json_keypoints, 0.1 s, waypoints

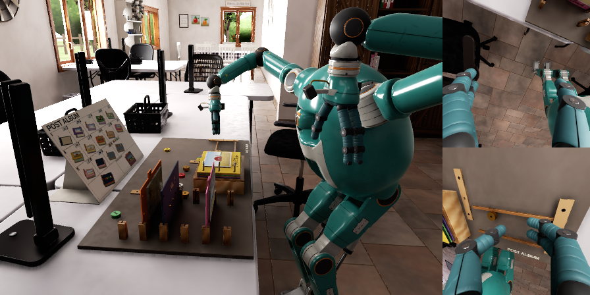R 408 -384 834, 2 33 -94, -20 -92 -33, 34, tips 0 -26 145, 12 25 146, -12 25 146. L 320 423 1053, 0 0 -100, 0 -100 0, 126, tips 0 75 145, 12 -74 147, -12 -74 147. Base. Camera 693 970 1275, -21 -91 -35, -98 22 1
{"right": {"points": [405.8, -424.0, 947.4, 413.2, -358.9, 843.2, 402.6, -409.0, 825.3], "thumb": [0.0, -26.1, 145.4], "index": [11.5, 25.4, 146.2], "middle": [-11.5, 25.1, 146.5]}, "left": {"points": [320.3, 423.1, 1172.9, 320.0, 350.1, 1052.9, 320.2, 496.2, 1052.9], "thumb": [0.0, 75.1, 145.4], "index": [11.5, -74.0, 146.6], "middle": [-11.5, -74.0, 146.6]}, "base": [0.0, 0.0, 0.000]}

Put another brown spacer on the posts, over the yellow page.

{"right": {"points": [405.3, -424.0, 948.0, 412.8, -358.6, 843.9, 402.0, -409.4, 825.8], "thumb": [0.0, -26.5, 144.8], "index": [11.5, 26.1, 146.6], "middle": [-11.5, 25.0, 146.5]}, "left": {"points": [319.5, 423.3, 1172.4, 319.5, 350.2, 1052.5, 319.5, 496.3, 1052.4]}, "base": [2.3, -0.5, -0.073]}
